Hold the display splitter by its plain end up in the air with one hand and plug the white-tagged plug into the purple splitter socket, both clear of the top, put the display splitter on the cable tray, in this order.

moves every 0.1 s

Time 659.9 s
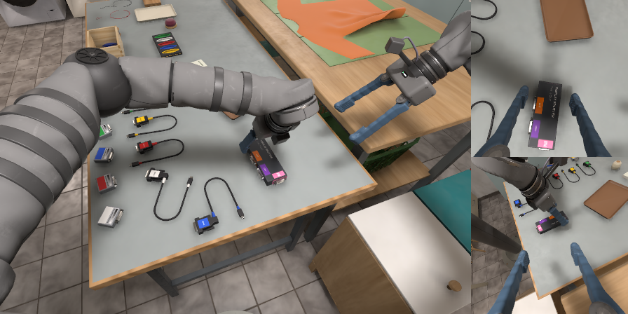C552 R564609360437578496493500600092e630574285 L516639371485591539593500536091e446559332

L496521508e505497500
L496520508e504501500
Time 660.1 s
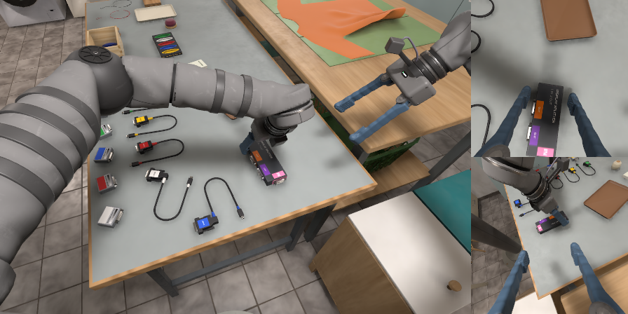C552 R564609360437578496493500600092e630574285 L515643373485591539593500536082e447559332

L497518508
L498512505
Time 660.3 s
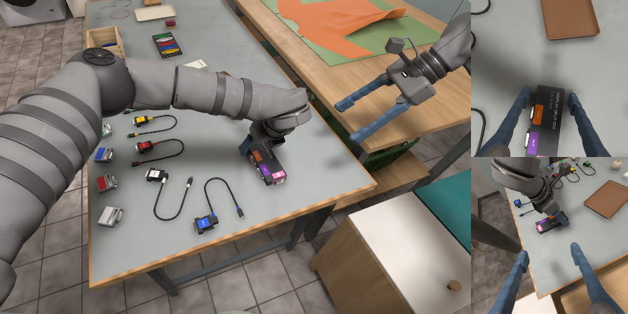C552 R564609360437578496493500600092e630574285 L515646375485591539593500536082e448559332

hold
hold
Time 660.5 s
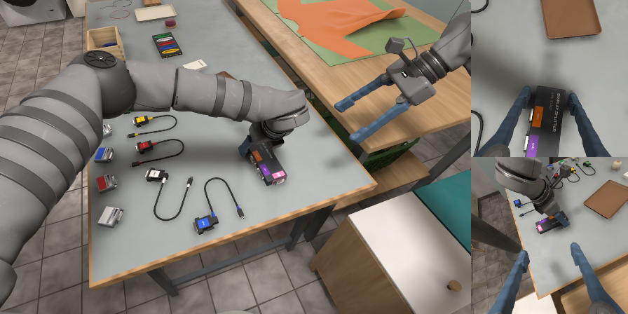C552 R564609360437578496493500600092e630574285 L515647375485591539593500536082e448560331

L500500501500500500460
L500500501500500500460
L500500500500500500460
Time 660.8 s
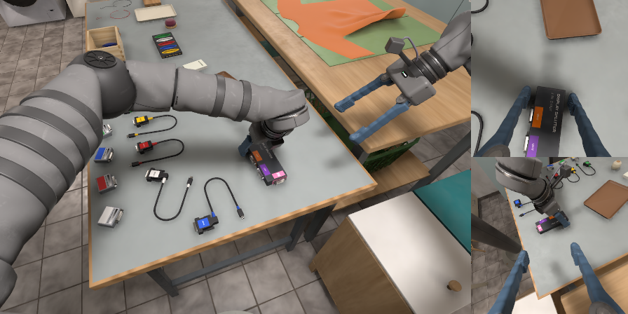C552 R564609360437578496493500600092e630574285 L515647375485591539593500536082e448560331

hold
hold
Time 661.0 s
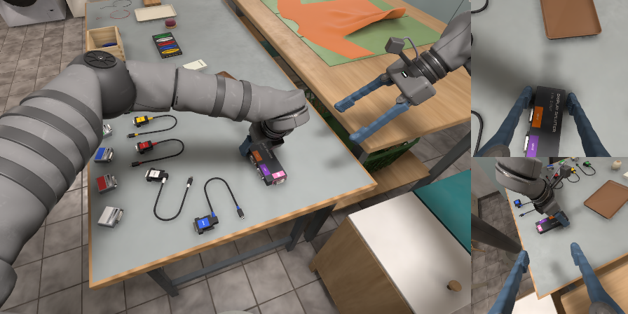C552 R564609360437578496493500600092e630574285 L515647375485591539593500536066e448560331

L500500500500500500460
L500500500500500500490
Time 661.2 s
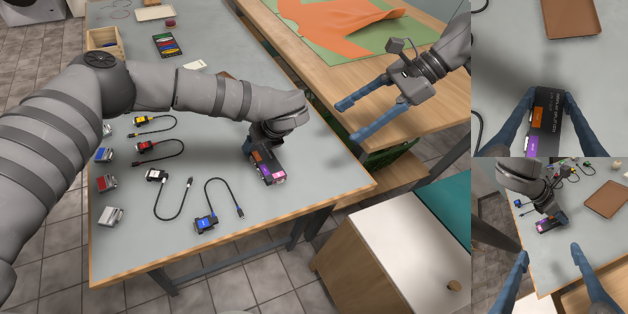C552 R564609360437578496493500600092e630574285 L515647375485591539593500536059e448560331

L500500500500500500490
L500500500500500500490
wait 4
L501495500500503500500
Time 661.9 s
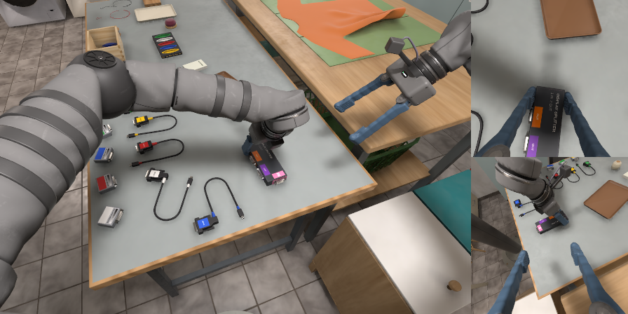C552 R564609360437578496493500600092e630574285 L515647375485591539593500536059e448560331

L502490499500508500500
L503484498500513500500
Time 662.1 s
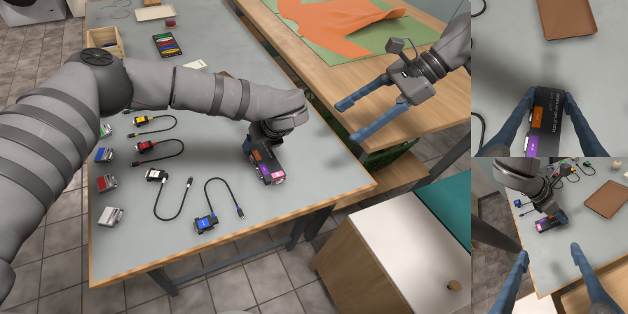C552 R564609360437578496493500600092e630574285 L515645375487590541595500531059e447559332

L504483497500517500500
L504485497499520500500
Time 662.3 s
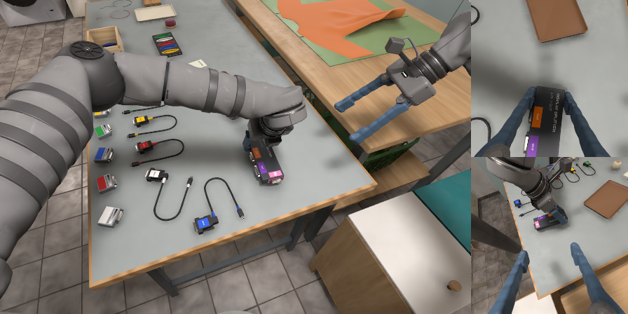C552 R564609360437578496493500600092e630574285 L516642374491590542598500521059e444557332

L505489496499522500500
L505493496499523500500
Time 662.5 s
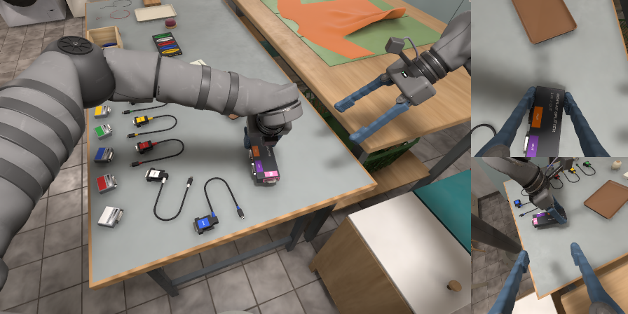C552 R564609360437578496493500600092e630574285 L516640374497590542600500507059e441555332

L505496496499523500500
L504498496499523500500
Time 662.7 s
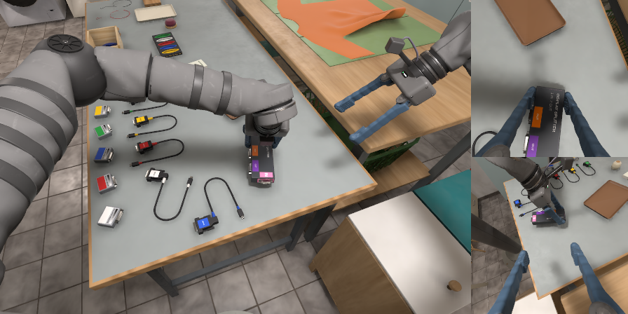C552 R564609360437578496493500600092e630574285 L517640373502591542600501493059e438555332

L505499496499523499500
L505499496500523499500
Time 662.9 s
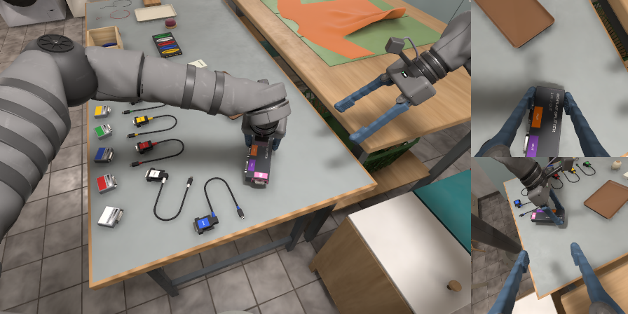C552 R564609360437578496493500600092e630574285 L518640372509591541598500479059e435555332

L505499495500523499500
L504499495500522500500
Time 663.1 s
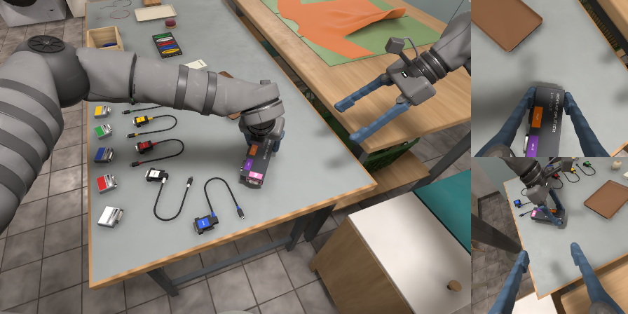C552 R564609360437578496493500600092e630574285 L519640371515590540594500465059e432555332

L505500495499522500500
L505500496499523500500
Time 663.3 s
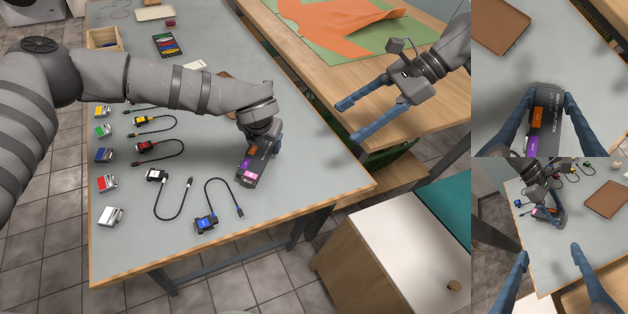C552 R564609360437578496493500600092e630574285 L520640371518590538590500456059e429555332

L505499495499523500500
L504499495500523500500
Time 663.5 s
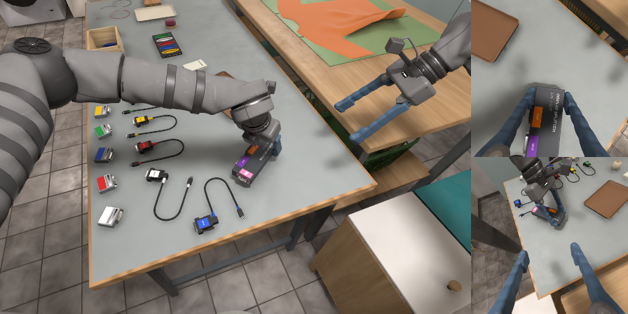C552 R564609360437578496493500600092e630574285 L521640370525591534581500441059e427555331

L504499495500523500500
L504500495499523500500
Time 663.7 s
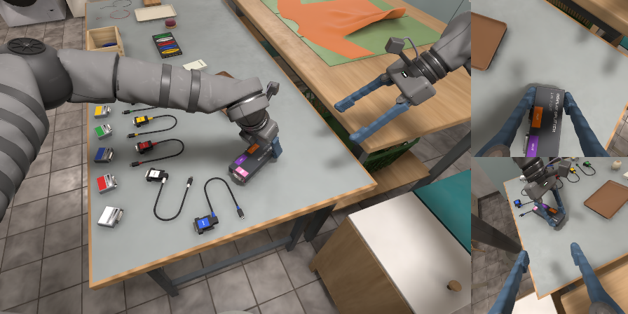C552 R564609360437578496493500600092e630574285 L521640369529591531572501430059e425556331

L504499495499523500500
L504499495499522500500
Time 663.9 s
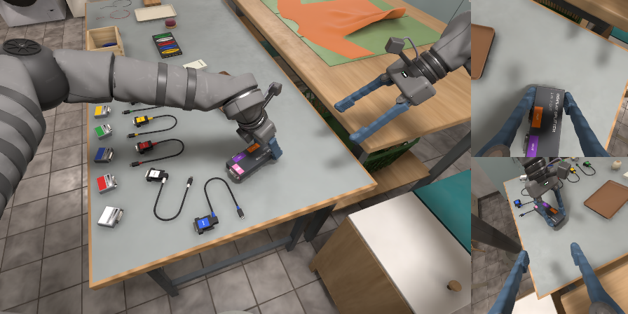C552 R564609360437578496493500600092e630574285 L522640368532591527564500423059e424556331

L504499495500522500500
L504500495500523500500
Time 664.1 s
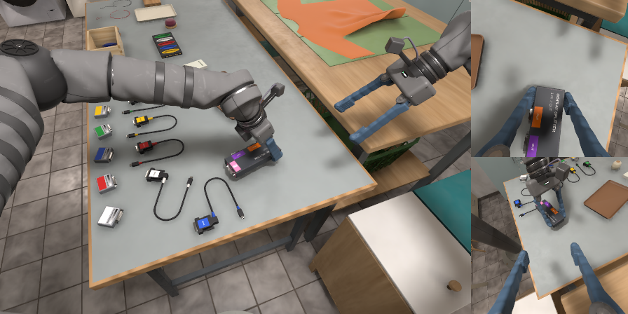C552 R564609360437578496493500600092e630574285 L523640367537591521550500413059e423556331

L504501495500523500500
L504504495499523500500
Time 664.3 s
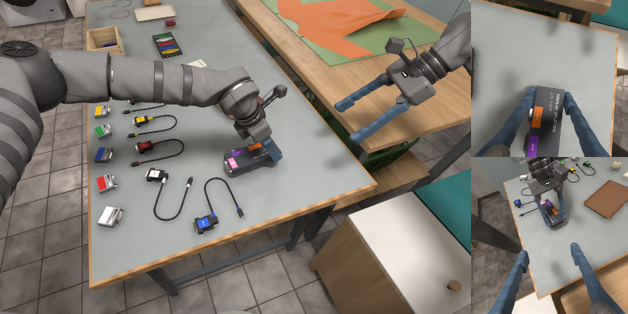C552 R564609360437578496493500600092e630574285 L524640366539591516537500407059e422556331

L504507495499522500500
L503510495500521500500
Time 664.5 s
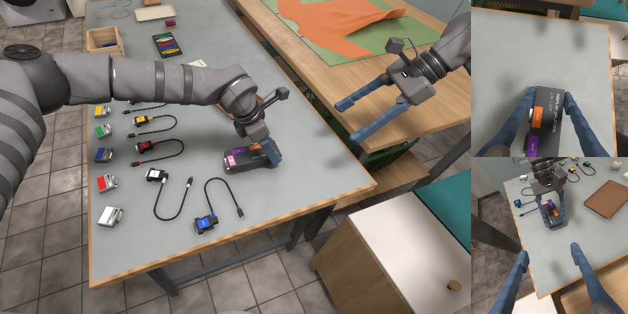C552 R564609360437578496493500600092e630574285 L524642366541591510524500403059e423558331

L503513496500518500500
L502513496500514500500
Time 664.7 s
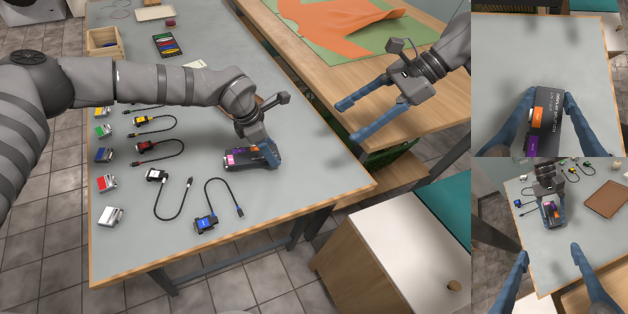C552 R564609360437578496493500600092e630574285 L525644365542590505513500401059e423560331

L502512498500510500525
L501508498
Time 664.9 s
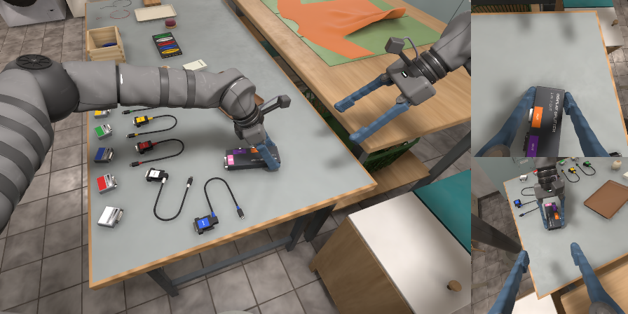C552 R564609360437578496493500600092e630574285 L525647364543590503508500400059e424561331

hold
L500500500500501501500
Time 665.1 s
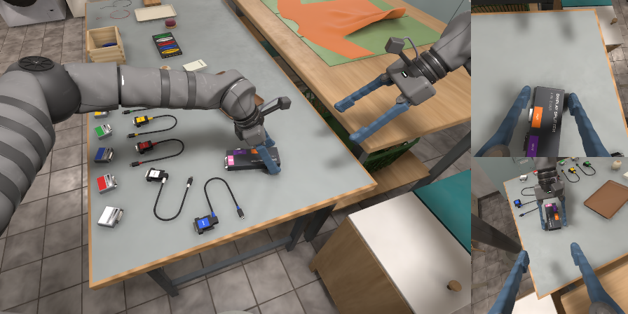C552 R564609360437578496493500600092e630574285 L525647364543590503507500400084e425562331

hold
hold
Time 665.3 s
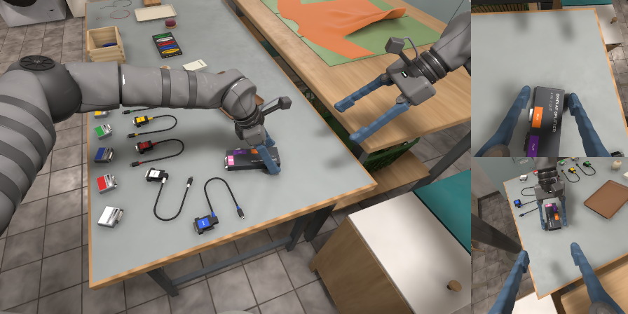C552 R564609360437578496493500600092e630574285 L525647364542591502506500400084e425562331

hold
hold
R496503501 L497490500
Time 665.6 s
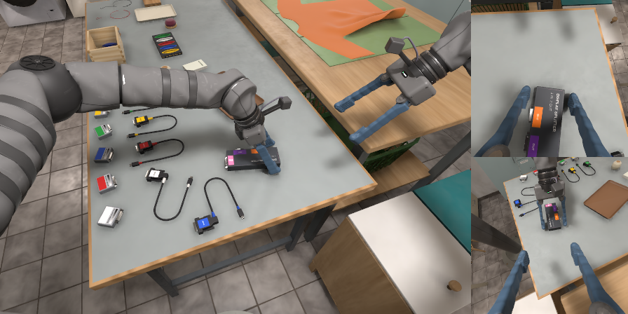C552 R564609360437578496493500600092e630574285 L525647364542591502506500400084e425562331

R492506502 L492480499
R487509502 L480469498
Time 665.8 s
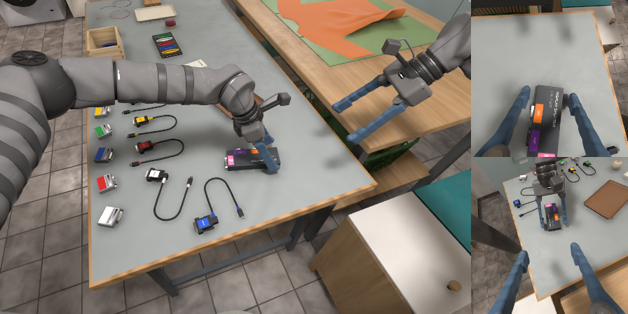C552 R563610361437578496493500600092e630574285 L524643364542591503506500400084e424560331

R485511503 L468467495500502500500
R482514503 L454469493500503501500
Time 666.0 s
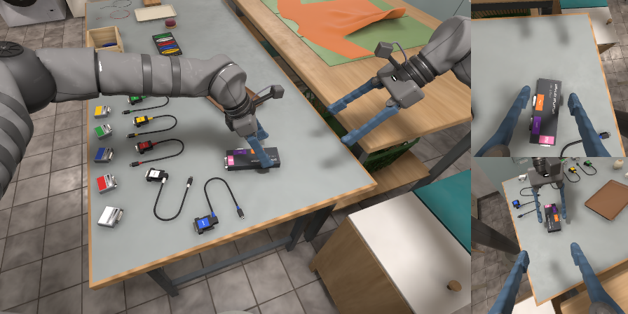C552 R560612361437578495493500600092e629575286 L518637363542591503505500400084e418556330

R479517504 L445475491500504501478
R475520504 L439480489499505502500e448480481
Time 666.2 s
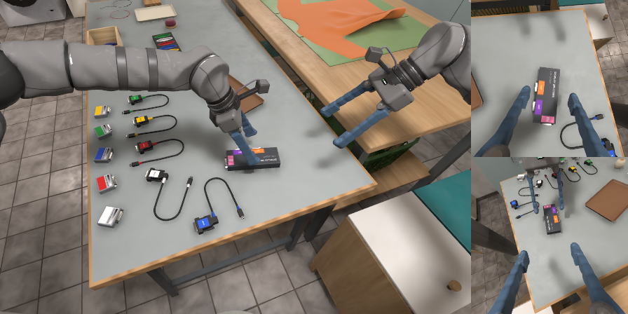C552 R557614362437578496493500600092e627577287 L510633362542591502504501400084e410553328

R473521505 L437482489499505501500e448482478
R473521505500499500500 L436485488499505502500
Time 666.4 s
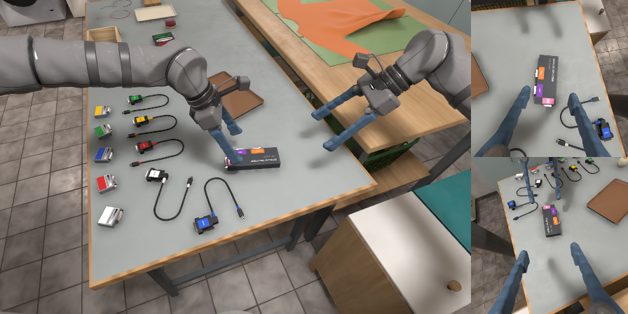C552 R551619363437578495493500600092e625579289 L497629360541591501500501400077e400549324

R473521505 L435488488499505502500
R473522504 L435493489499505502500
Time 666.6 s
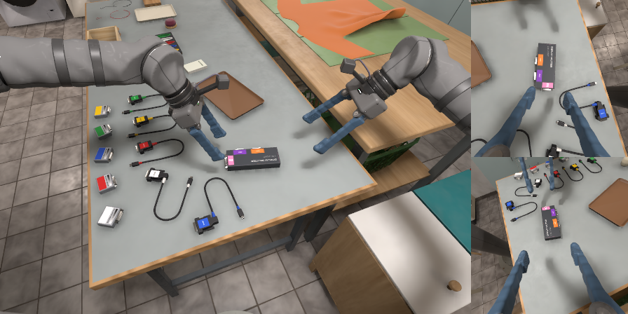C552 R548621363437578495492501600092e622581291 L488627358540591500498501400062e391547319

R474521504 L434498489499505502500
R475521503 L434503489499505502500
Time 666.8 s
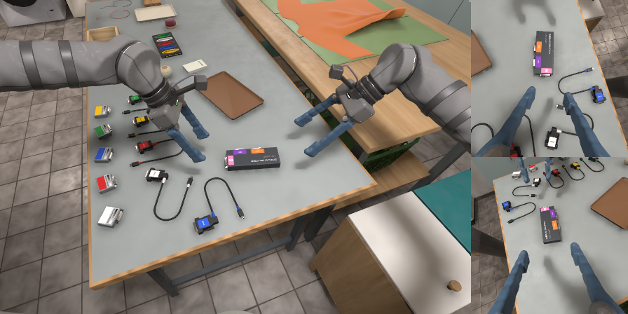C552 R543625364437578495492501600092e619584292 L477626356540592499495501400062e383546313

R477520503 L434507488499505501500
R479520502 L435510488499505501500
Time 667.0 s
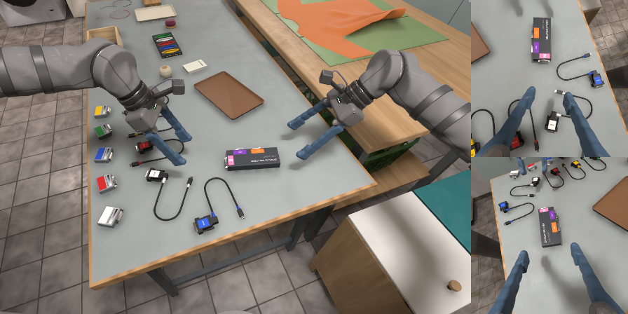C552 R538630365437578495492501600092e617586294 L462628354539592497491501400062e376547307

R481519502 L436512489500505501500
R484517500 L442516490500504502500
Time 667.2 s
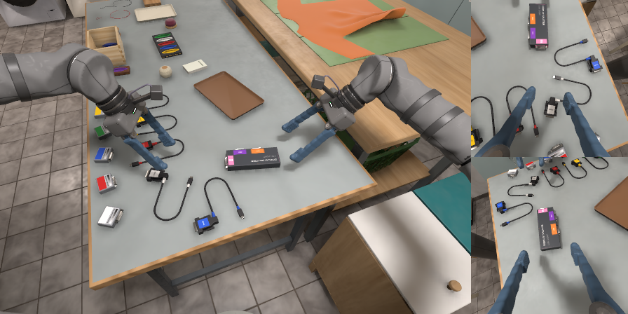C552 R535633365437578495492500600092e615588294 L451630352539592496488501401062e369548300

R487515499 L450520492500503502500
R490512499 L466523494499502502500e490504486
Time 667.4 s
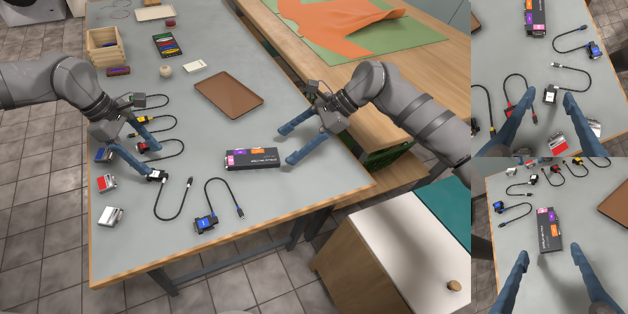C552 R533635365437578495492501600092e613589295 L445632351538592496487501401062e365549295

R493509500 L481522497
R496506500 L493515499
